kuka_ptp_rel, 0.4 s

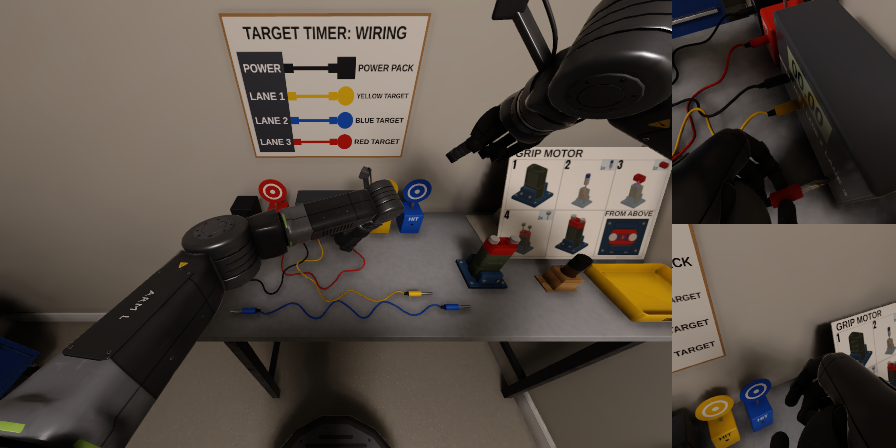R joints 113 54 -72 119 -110 99 -65, 486 -211 331, 39 39 -83, 70 -71 0, 15, tips 17 26 106, 17 68 107, 6 44 74, -10 40 66, -21 39 59. L joints 84 -4 -85 64 53 -102 168, 574 -52 31, 41 -29 -87, 2 -95 33, 2, tips 18 -33 107, 19 -57 108, 7 -45 63, -10 -43 56, -22 -42 51. Torso joints 258. Base. Head 0 38. Camera 115 -2 503, 74 0 -67, 0 -100 0

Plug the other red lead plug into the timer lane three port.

R: GRIP(14.9)
L: PTP_REL {A1 0.14, A2 -0.82, A3 0.08, A4 -2.71, A5 -0.30, A6 1.07, A7 -1.59}
L: GRIP(0.0)
